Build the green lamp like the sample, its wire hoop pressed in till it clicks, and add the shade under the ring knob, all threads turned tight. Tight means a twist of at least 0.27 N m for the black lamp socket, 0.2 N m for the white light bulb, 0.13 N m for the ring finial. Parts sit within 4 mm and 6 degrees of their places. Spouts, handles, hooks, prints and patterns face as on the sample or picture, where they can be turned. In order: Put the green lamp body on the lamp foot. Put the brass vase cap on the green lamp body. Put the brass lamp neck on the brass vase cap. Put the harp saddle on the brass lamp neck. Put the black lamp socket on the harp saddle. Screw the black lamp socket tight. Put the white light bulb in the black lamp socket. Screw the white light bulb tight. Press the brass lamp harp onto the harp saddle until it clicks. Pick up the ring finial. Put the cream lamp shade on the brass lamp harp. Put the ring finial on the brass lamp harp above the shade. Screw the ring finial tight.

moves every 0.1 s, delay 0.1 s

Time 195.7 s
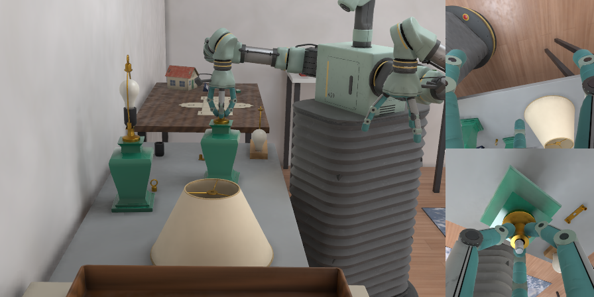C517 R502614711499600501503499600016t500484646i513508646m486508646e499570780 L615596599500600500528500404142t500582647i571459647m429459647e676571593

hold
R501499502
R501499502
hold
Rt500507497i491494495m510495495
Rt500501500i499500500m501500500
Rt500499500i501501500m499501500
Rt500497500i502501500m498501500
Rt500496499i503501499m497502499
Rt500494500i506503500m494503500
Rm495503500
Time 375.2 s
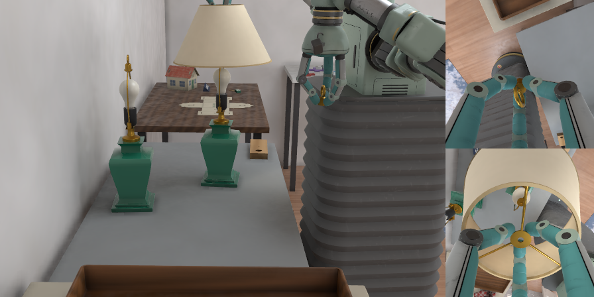C517 R501530712500600500599500485018t500484646i515508646m484509647e552493755 L552562535500600499401500485011t500513646i511493646m487492646e604537501

R502543501 Lt498488494
R502543501 Lt498488494
R502542501 Lt498488494
R501540501 Lt498488494
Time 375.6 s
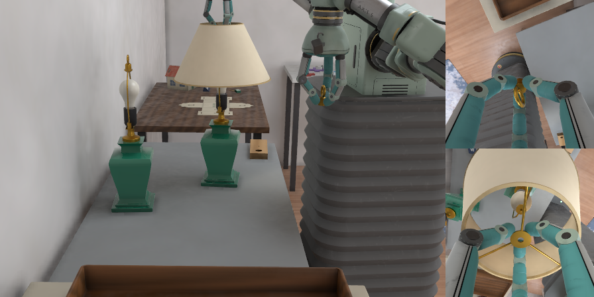C517 R501545711499600500599500485018t500484646i515508646m484509647e549502760 L552562535500600499401500485011t500513646i511493646m487492646e604537501

R501535501 Lt498488494
R501530500 Lt498488494
R502523500 Lt498488494
R502516501 Lt498488494
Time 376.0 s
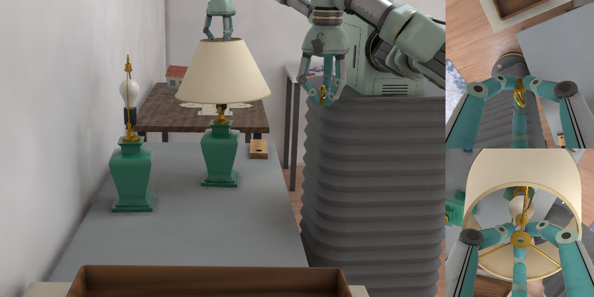C517 R501557711500600499599500485018t500484646i515508646m484509647e547510763 L552562535500600499401500485011t500513646i511493646m487492646e604537501

R501508501 Lt498488494
R501503501 Lt498488494
Lt498488494
Lt498488494
